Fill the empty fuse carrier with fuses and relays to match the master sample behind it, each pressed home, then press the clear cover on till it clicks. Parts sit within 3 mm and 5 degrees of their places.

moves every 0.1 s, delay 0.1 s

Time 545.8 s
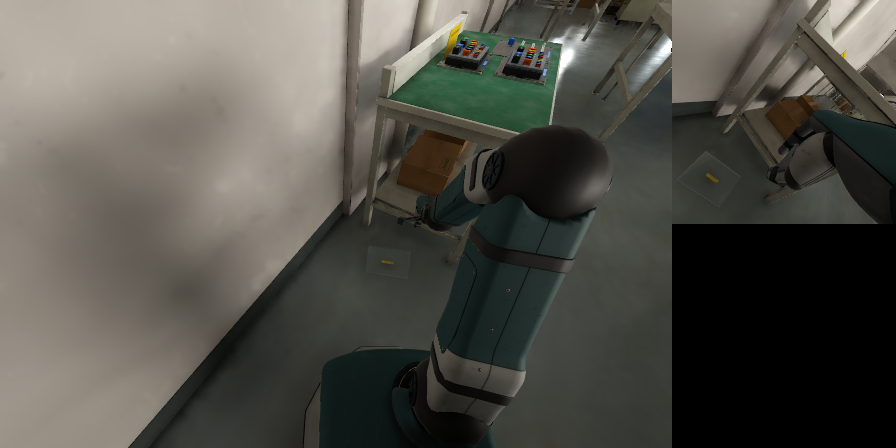C550 R568657391504598517522483596012t515528625i515567626m507544574e551540303 E500550

R500519500e500520499
R500520500e500520500
R500521500e500520501
R500520500e500520500
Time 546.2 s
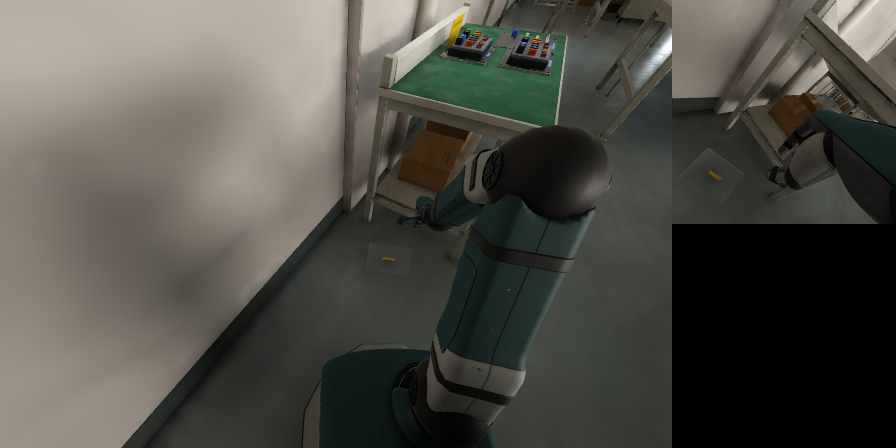C550 R568657391504598517522483596012t515528625i515567626m507544574e551540303 E500550

R500520500e500520500
R500520500e500520500
R500521500e500520500
R500520500e500520500
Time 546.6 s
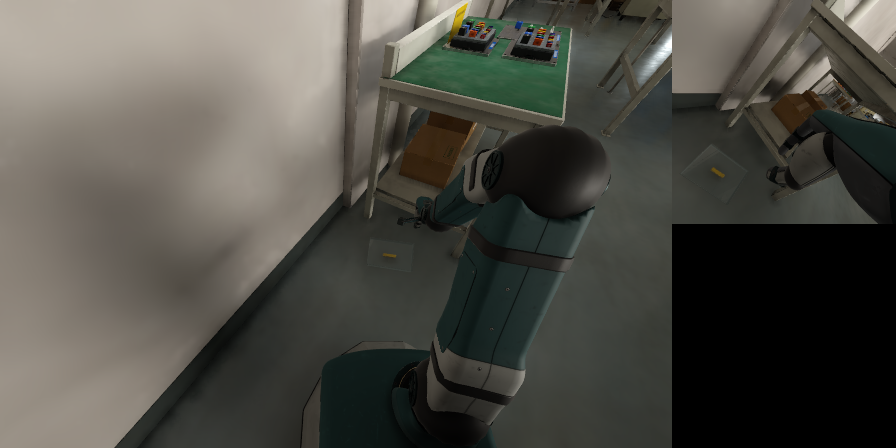C550 R568657391504598517522483596012t515528625i515567626m507544574e551540303 E500550

R500519500e500520499
R500520500e500520500
R500521500e500520500
R500520500e500520499
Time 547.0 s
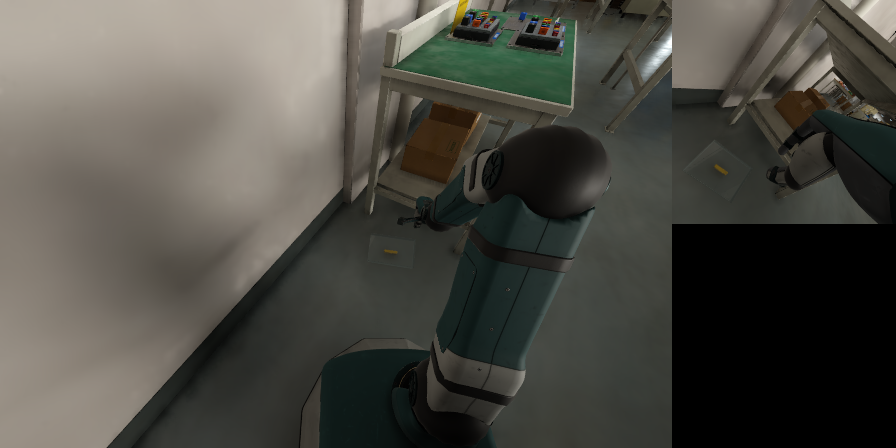C550 R568658391504598517522483596012t515528625i515567626m507544574e551540304 E500550

R500520500e500520499
R500521500e500521500
R500521500e500521500
R500521500e500521500
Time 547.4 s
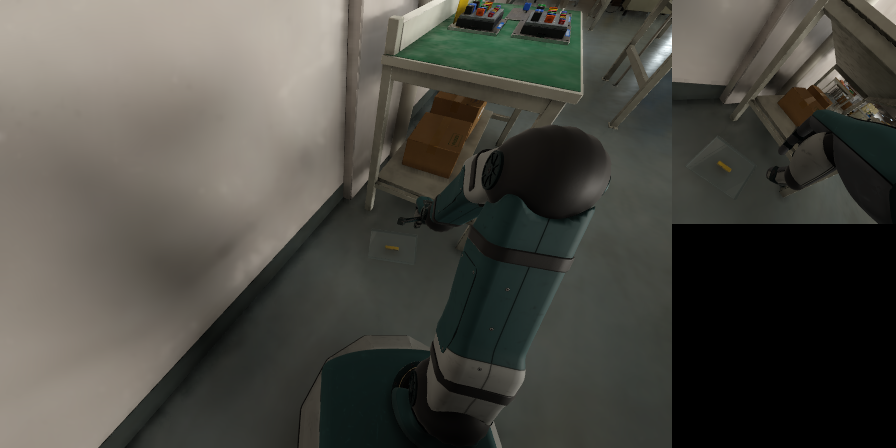C550 R568657391504598517522483596012t515528625i515567626m507544574e551540303 E500550

R500520500e500520500
R500520500e500520500
R500520500e500520500
R500520500e500520499
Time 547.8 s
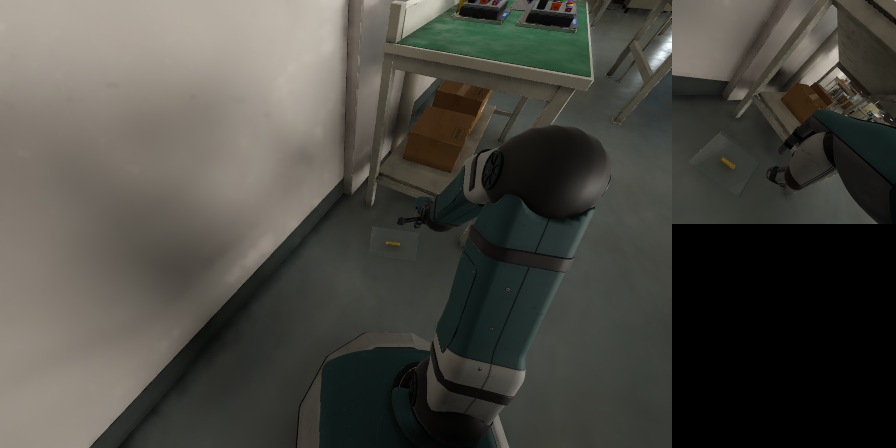C550 R568657391504598517522482596012t515528625i515567626m507544574e551540303 E500550

R500520500e500520499
R500520500e500520499
R500521500e500521500
R500520500e500520499
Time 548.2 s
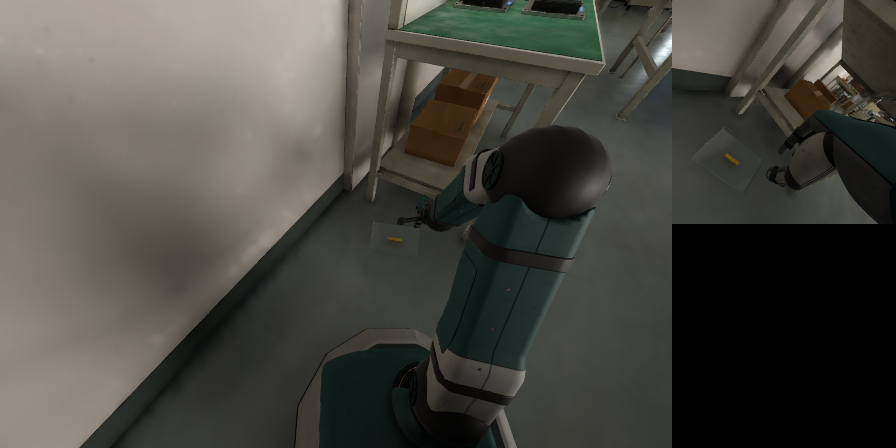C550 R568657391504598517522482596012t515528625i515567626m507544574e551540303 E500550

R500517500e499519497
R500513500e499516495
R500509500e499511497
R500505500e500505500
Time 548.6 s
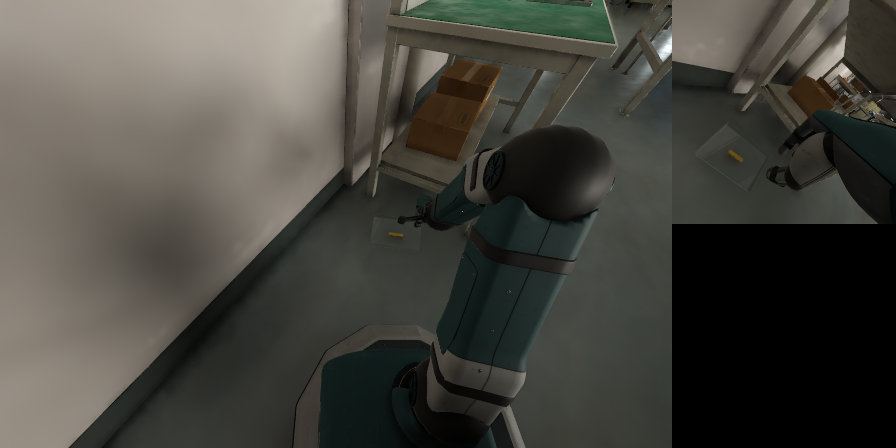C550 R568655391504598517522482596012t515528625i515567626m507544574e551539302 E500550

hold
hold
hold
hold
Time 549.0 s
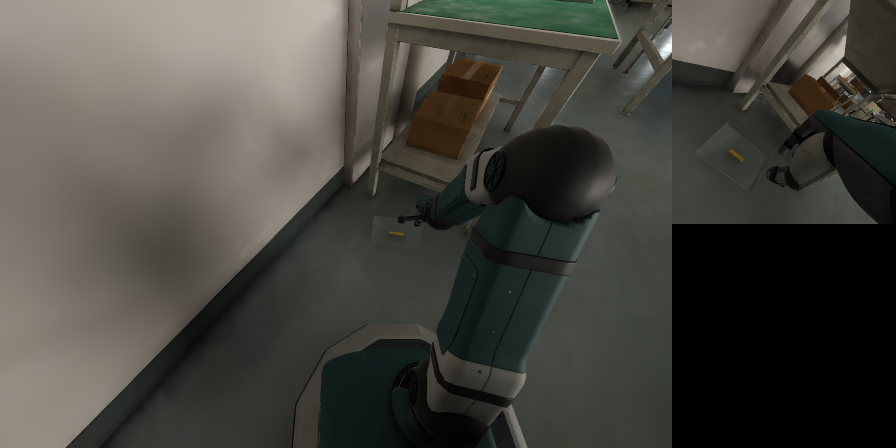C550 R568656391504598517522482596012t515528625i515567626m507544574e551538302 E500550

Rt500497501i500504501m499500503
Rt500487502i500516502m499501516
Rt500472501i501527501m498518539
Rt500465498i505532497m498551547
Rt500471496i505525495m498556535
Ri505514496m500546513
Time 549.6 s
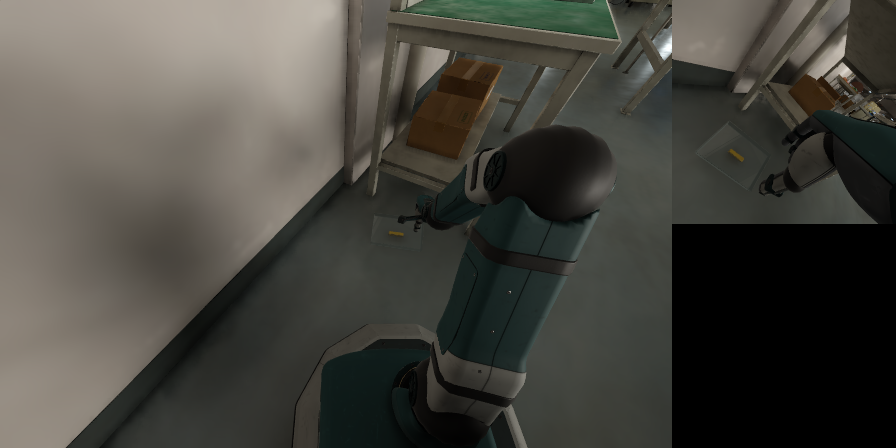C550 R568656391504598517522483596070t515499626i518597627m504571620e551538302 E500550

Ri502508498m500523501
hold
hold
hold
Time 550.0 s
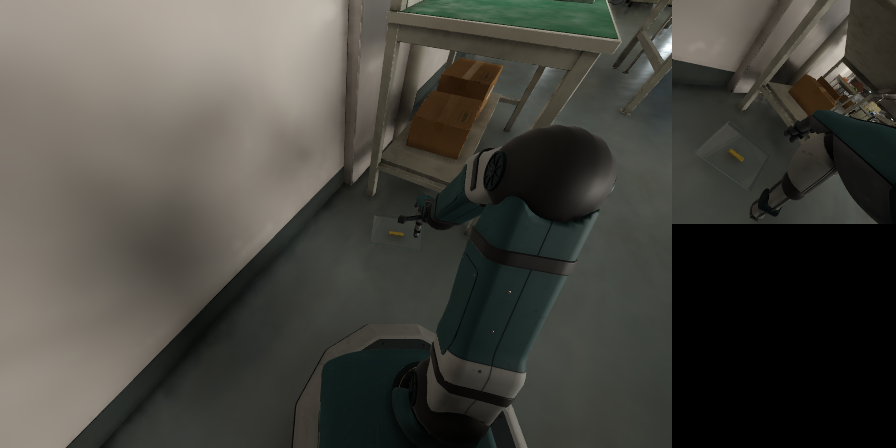C550 R568656391504598517522483596096t515488623i521606624m504606625e551538302 E500550

Ri501500500
Ri500499500
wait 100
R500502501t500502501i500499501m500499500
R501508509501500500500t500517502i500483502m500488500
R502516519502499499500
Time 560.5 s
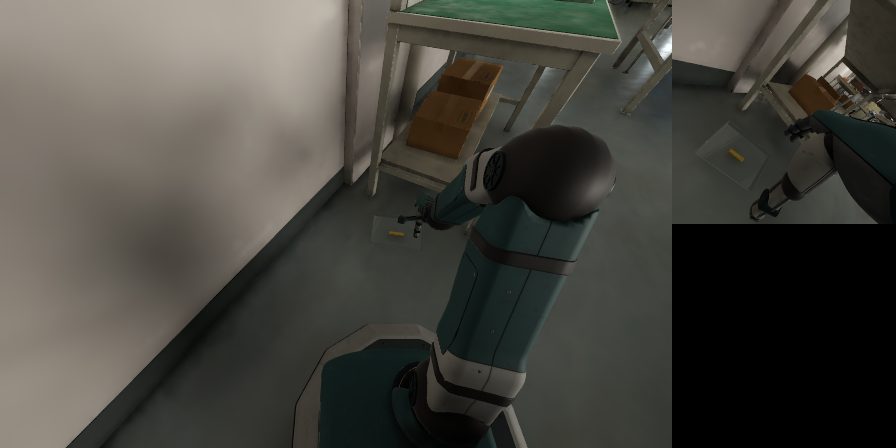C550 R568656392504598517522482596096t515489623i521605624m504605625e552540304 E500550

R503524528503499499500i500487501m500488500
R503530535504499499500t500508499i500492499m500488500
R503533538505499499500t500510500i500491500m500488500
R503533538505499499500t500512500i500491500m500488500
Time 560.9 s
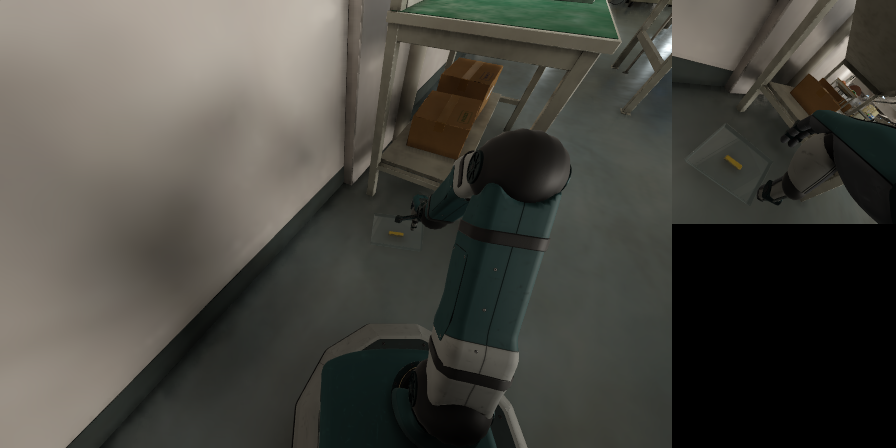C550 R569668405505598522520478595066t515506625i521587626m504589626e554551320 E500550

R504532538505500499500t500512500i500489500m500488500
R504532538506500499500t500510500i500488500m500488500
R503532538506499499500t500509500i500487500m500488500
R503533538505499499500t500509500i500493500m500494500
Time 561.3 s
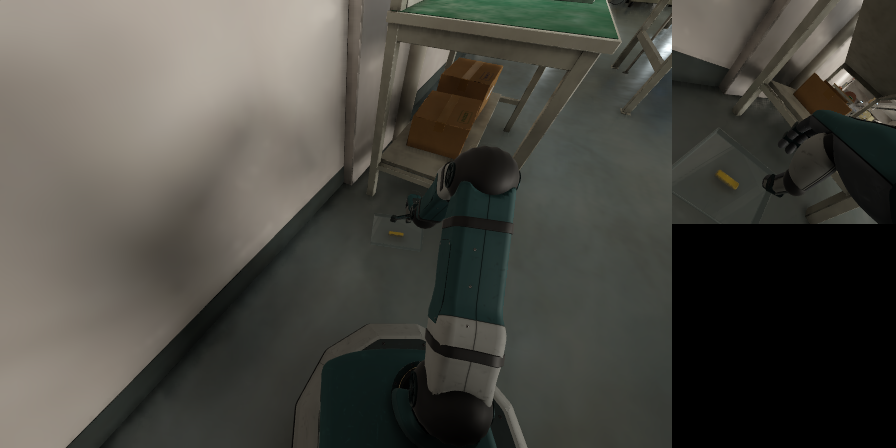C550 R571682422506596528519471594039t515520625i521573626m504574626e557568334 E500550

R503533537505499499500t500503500i500495500m500494500
R503532536505500499500t500504500
R503529531504500500500t500504499i500495499m500497499
R503527524503500500500t500502500i500499500m500499500
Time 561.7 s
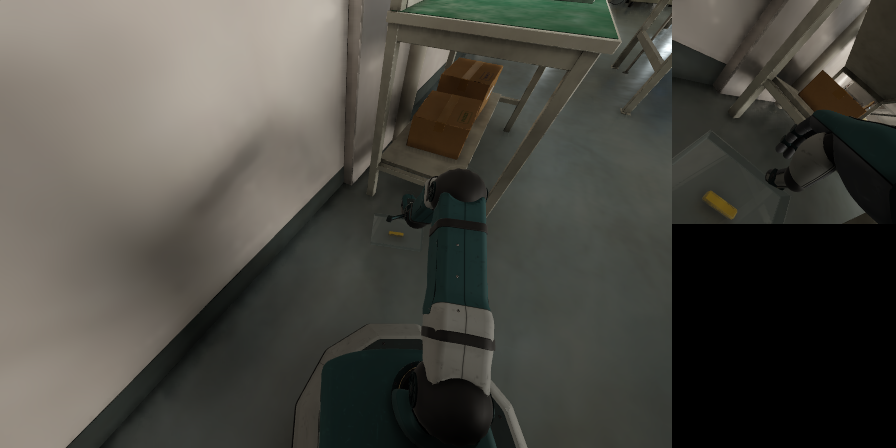C550 R572697438507594534518465592026t515525625i521566626m504567626e558588343 E500550

R503527518
R503526514502500499500
R502521510
R501516507
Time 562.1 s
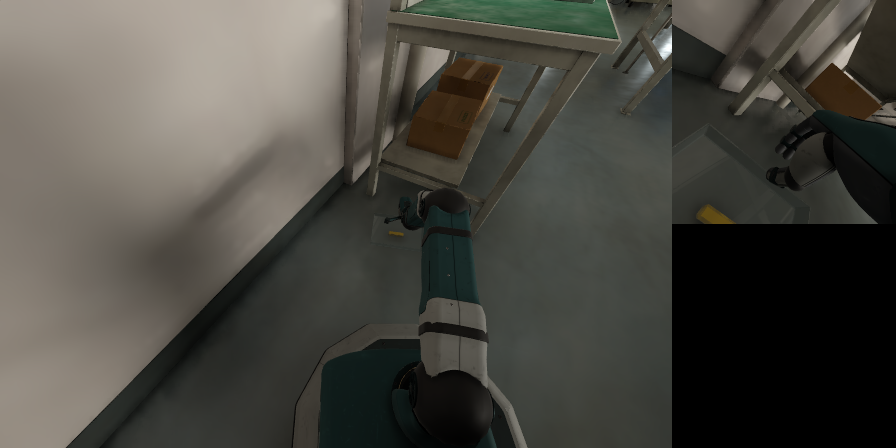C550 R573708446507593536517463591024t515527625i521566626m504567626e558602346 E500550

R501508504
hold
hold
hold
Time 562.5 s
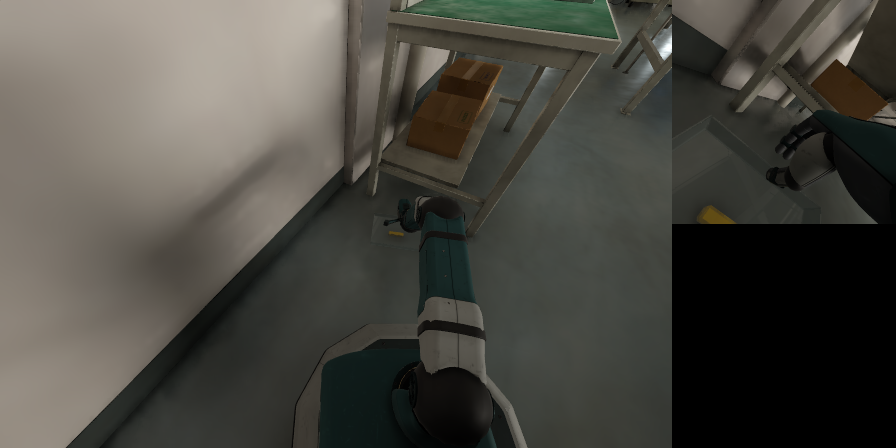C550 R573711447507593537517463591024t515527625i521566626m504567626e558604347 E500550

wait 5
R500505503
R500510505
R501513505
R501513505
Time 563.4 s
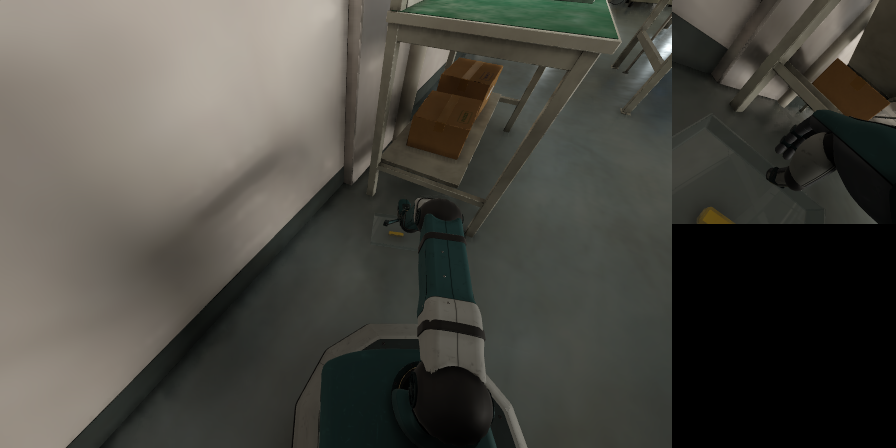C550 R574714449507593537517463591024t515527625i521566626m504567626e558609347 E500550

R501512505
R501509505
R501509503
R500509503
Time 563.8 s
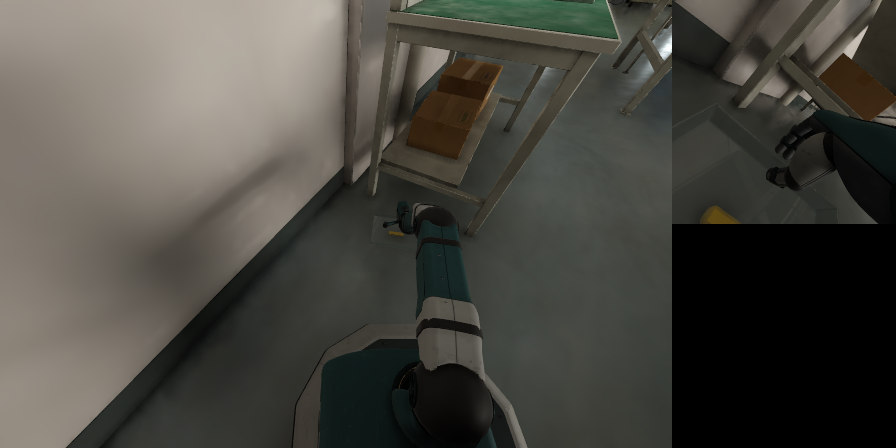C550 R574719451507593537517463591024t515527625i521566626m504567626e558615347 E500550

R500507503
R501506502
hold
R500501501
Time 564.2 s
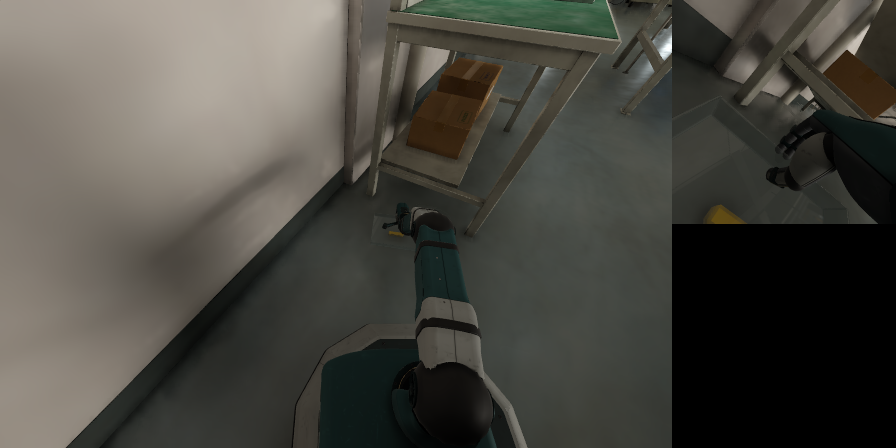C550 R574722452507593536517463591024t515527625i521566626m504567626e558619347 E500550

Rt500506500i500493500m500494500
hold
Rt500506500i500493500m500494500
Rt500506499i500492499m500494499
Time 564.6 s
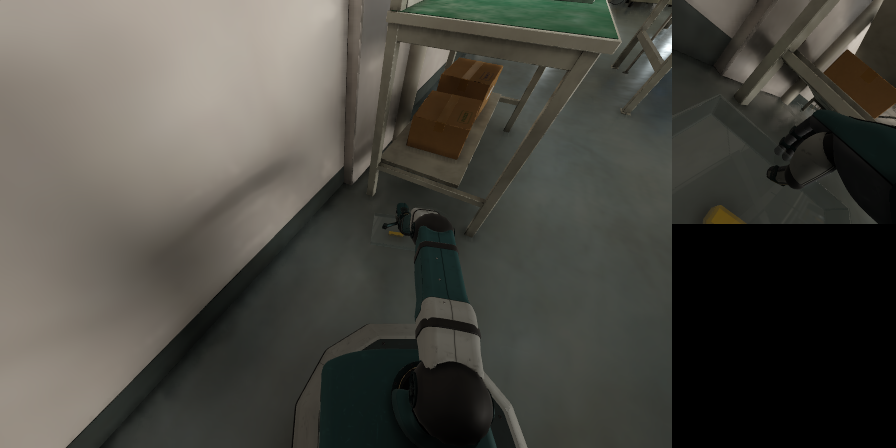C550 R574722452507593537517463591014t515532625i521560626m504562626e558619347 E500550

Rt500506500i500493500m500494500
Rt500501500i500493500m500495500
Rm500495500
Rm500494500
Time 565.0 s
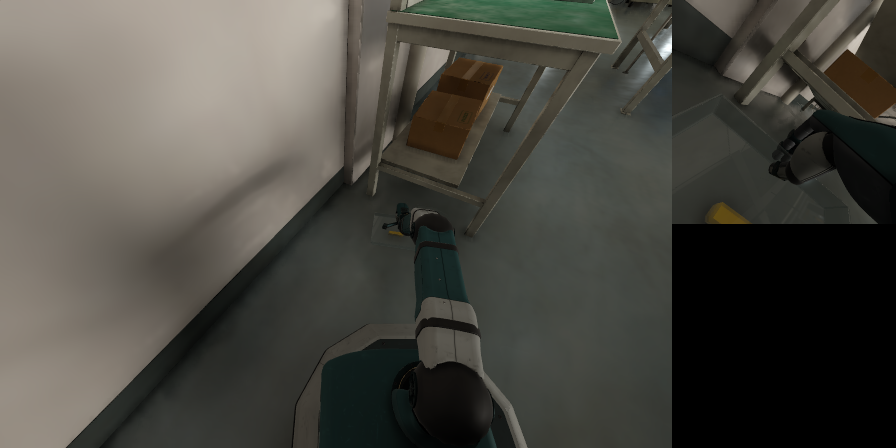C550 R574722452507593537517463591004t515535625i521553626m504556626e558619347 E500550

Rt500507498i500495498m500499499
Rt501514496i499491496m500498498
Rt502521493i499487494m500497497
hold
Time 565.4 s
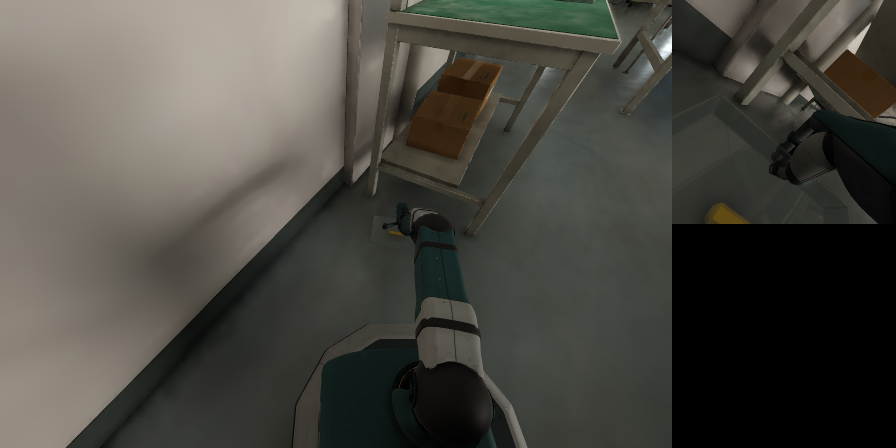C550 R574722452507593537517463591000t515537624i521551625m504552624e558619347 E500550

R500499500i499486494
hold
R500498499
R499498498501500500500
R499496497504500500500
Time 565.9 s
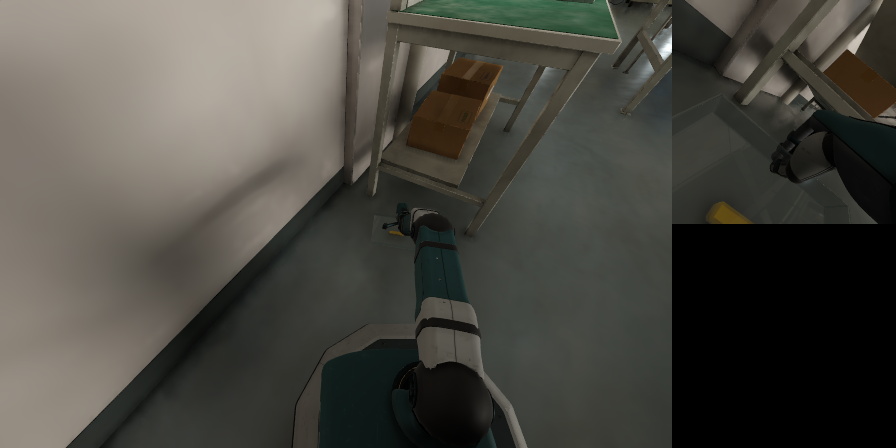C550 R574722452507593537517462591000t515538624i521551626m504552624e558618347 E500550

R499493495506500499500
R499490492508500498500
R498489490510500498500
R498489489510500498500
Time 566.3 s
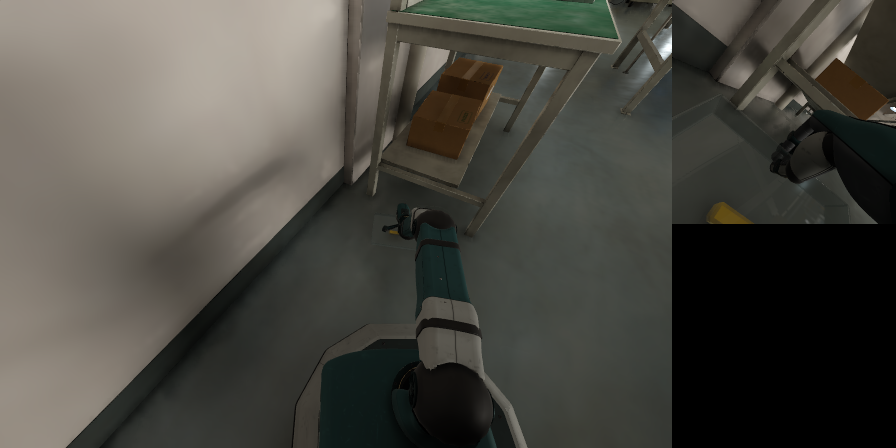C550 R574718449509588546517453587000t515538624i521551626m504552624e558614347 E500550

R498489489510500498500
R497490487511500498500
R497489486513500498500
R497489485513500497500
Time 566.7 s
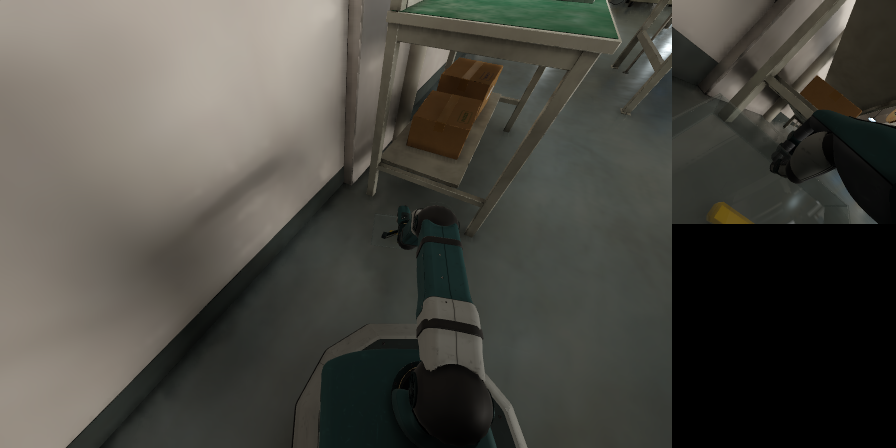C550 R573713444511579561515438577000t515538624i521551626m504552624e558612347 E500550

R497490485513500497500
R497490484513500498500
R497491484512500498500
R497491484512500497500
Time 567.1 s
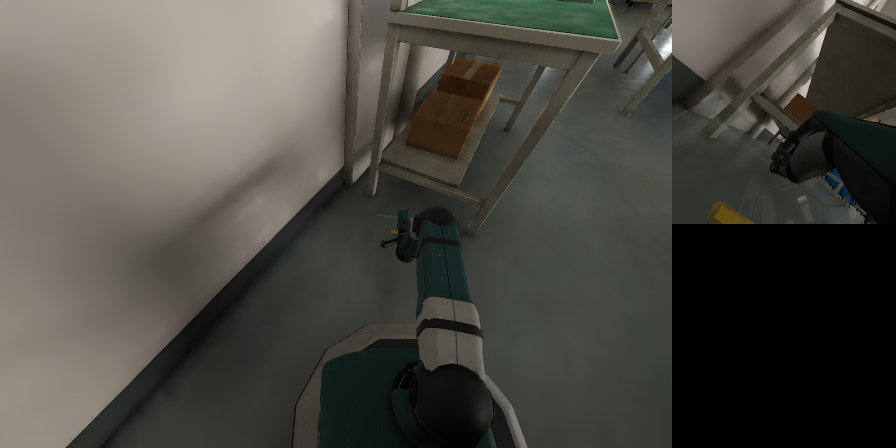C550 R572708438514565575513424563000t515538624i521551625m504552624e558614347 E500550

R496492483513500497500
R494492484513500498500
R492491486513499498500
R487491490513498498500
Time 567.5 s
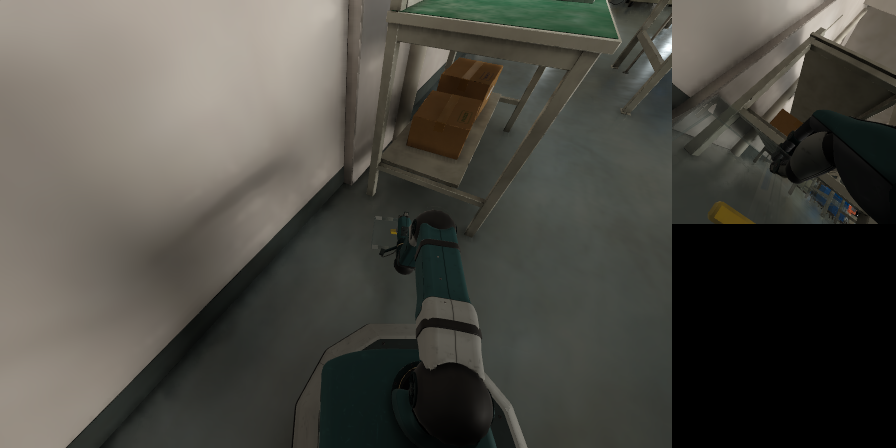C550 R570703431516549586509413548000t515538624i521550625m504552624e558618347 E500550

R483492493513497498500
R480493494511497498500
R478493495510496498500
R475496497507496499500
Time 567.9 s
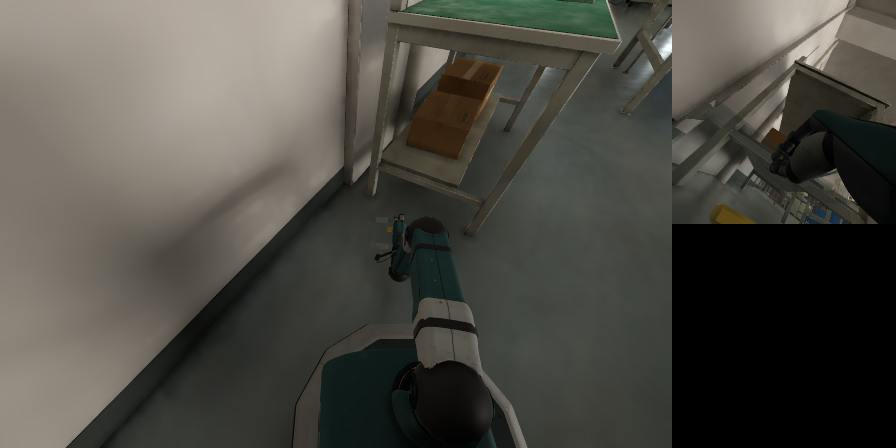C550 R562699428513532594505405532000t515538624i521550625m504552624e554624348 E500550

R472499499504495500500
R471500499502495500500
R470500500501495500500
R470500500501495500500
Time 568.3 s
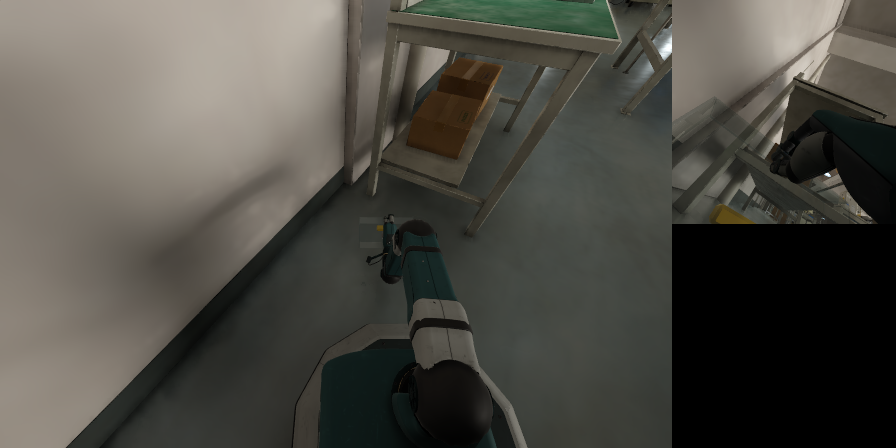C550 R550698427507526596502404526000t515538624i521550625m504552624e547626348 E500550

R469500499501494500500
R469500499501494500500
R470500500501495500500
R470501500501495500500
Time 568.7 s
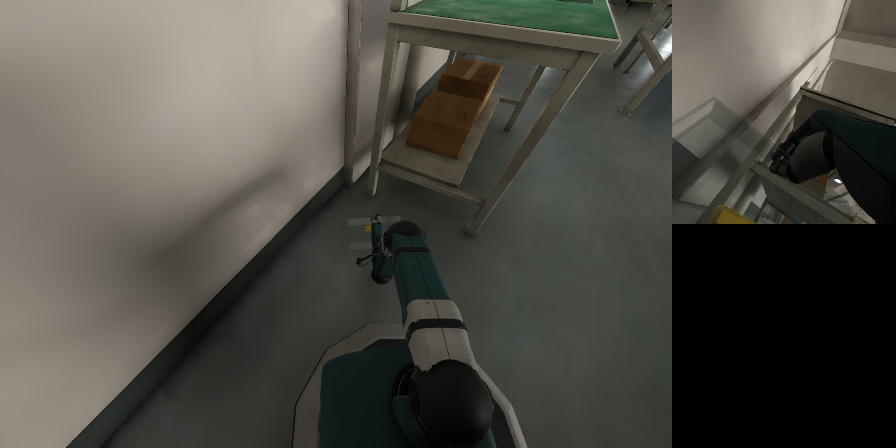C550 R536698427498525597500403525000t515538624i521550625m504552624e540627348 E500550

R470501499501495500500
R471500499501495500500
R473500499501495500500
R480500499501496500500
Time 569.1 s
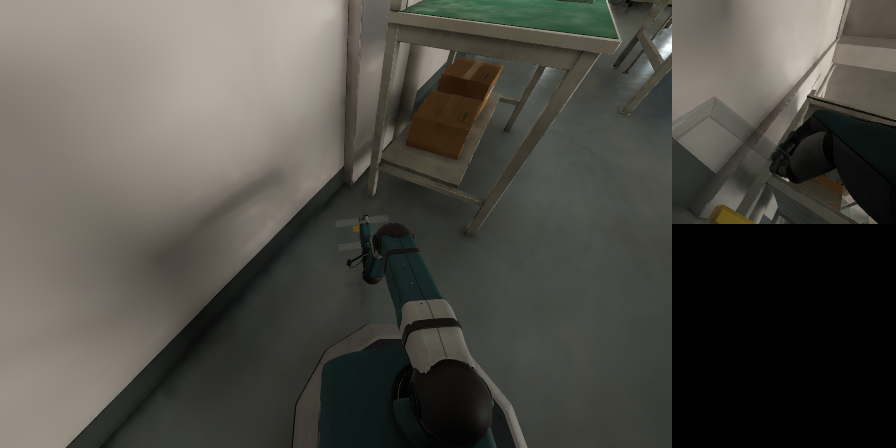C550 R524699427491523597498403523000t515538624i521550625m504552624e534628347 E500550

R487500500
R494499500500499500500
hold
R499499500
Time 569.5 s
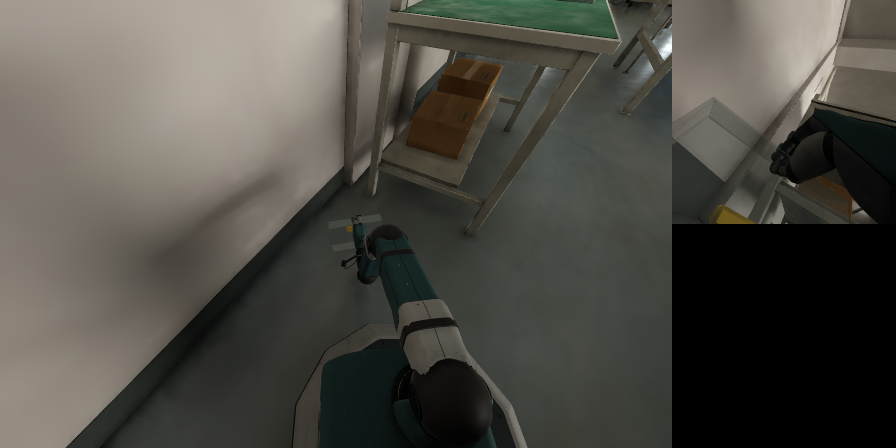C550 R519699427488523597497403523000t515538624i521550625m504552624e532629347 E500550

hold
hold
R500500500
hold
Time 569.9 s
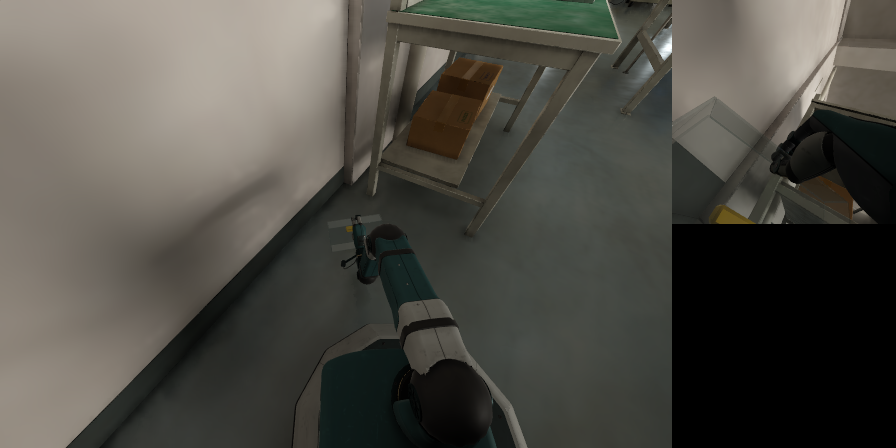C550 R519699427488523597497403523000t515538624i521550625m504552624e532629347 E500550

hold
hold
R500501500
R500502500501500500500
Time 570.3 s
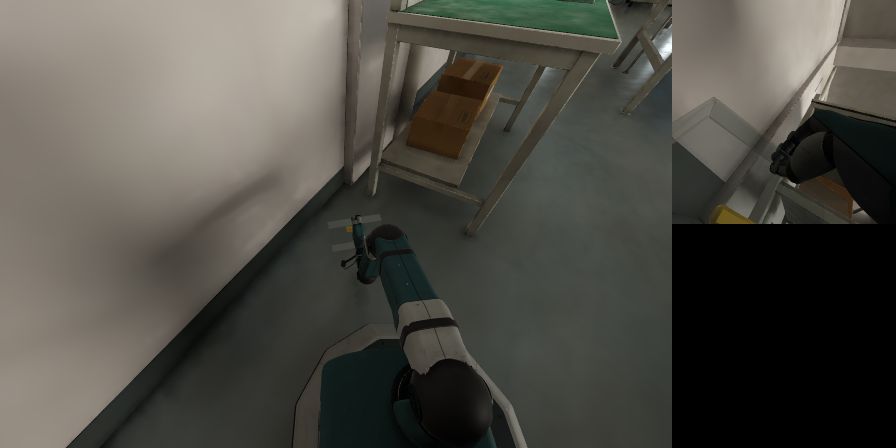C550 R519699427488523597497403523000t515538624i521550625m504552624e532629347 E500550

R500504500
R500506500501500500500
R500507500502500500500
R500507499502500501500
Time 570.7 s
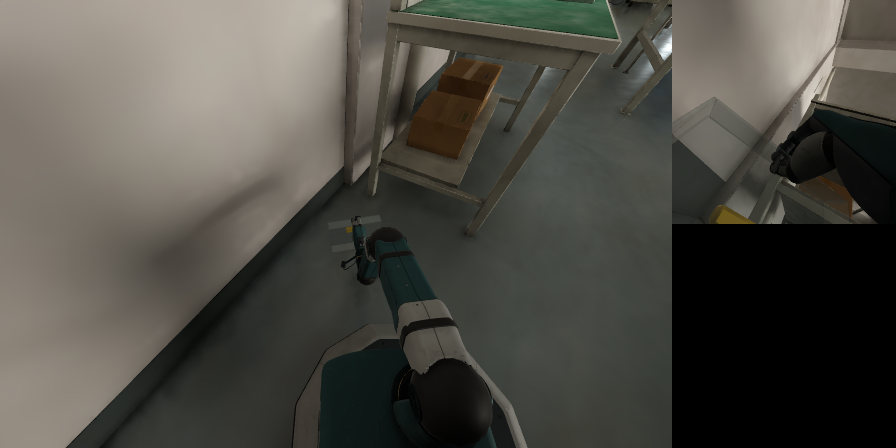C550 R519701427488521597497402521000t515538624i521550625m504552624e532633346 E500550

R500507498502500501500
R500505496502500500500
R500504495
R501505494501500500500
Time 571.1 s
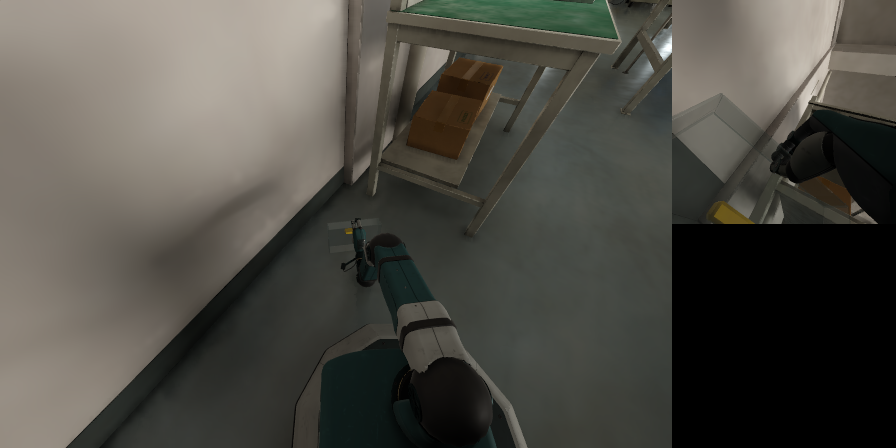C550 R519703426488517598498402517000t515539624i521552626m504553624e532637345 E500550

R501505493501500500500m501495498
R501505493t502516494i499486494m501494497
R501505493
R501505493
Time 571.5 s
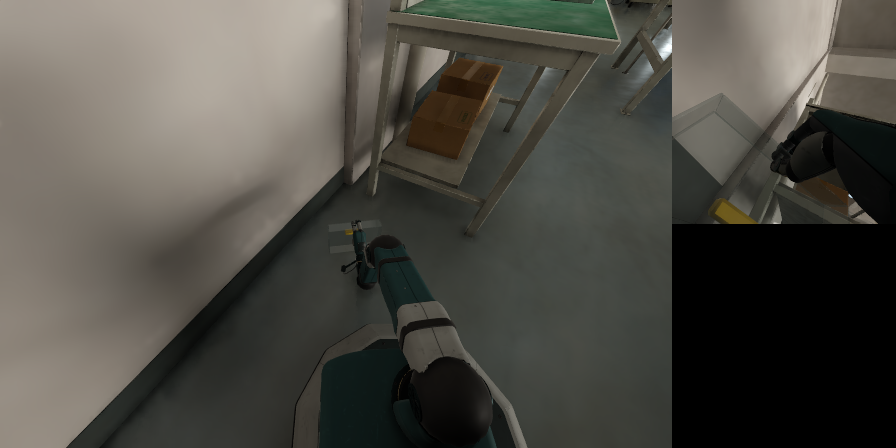C550 R519703423488515598498401515000t515540624i521553626m504554625e533638345 E500550

R500505494500500500500
R500505495
R500505496
hold
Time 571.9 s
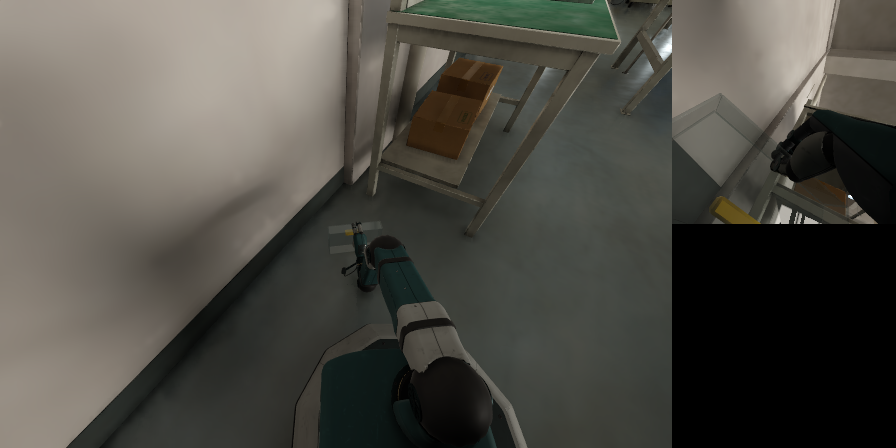C550 R520704421488514598499401514000t515540624i522553626m504554625e533638345 E500550

hold
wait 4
R500503499
R500501499
R500500499t502514494i498483493
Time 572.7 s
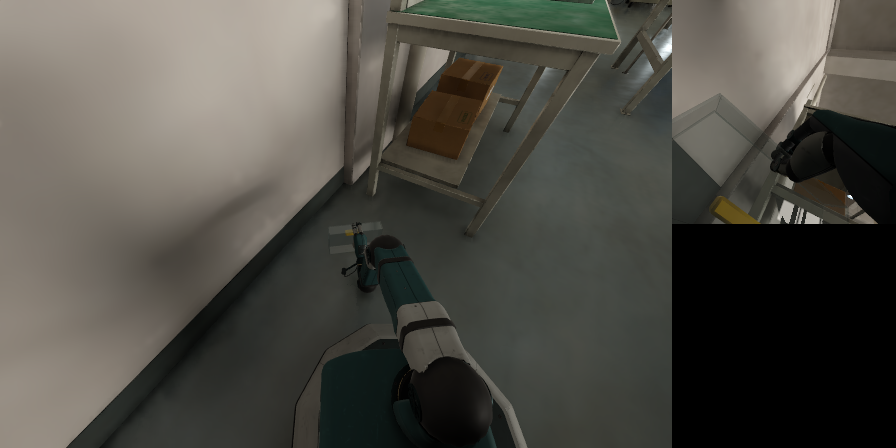C550 R520703421488515598499401515000t516539624i522553626m504553624e533637345 E500550

R499500500t501511496i498487495m500495498
Rt500505499i499496499m500499500
Rt499501500i497503501m500503501
Rt499498499i500505500m500505500
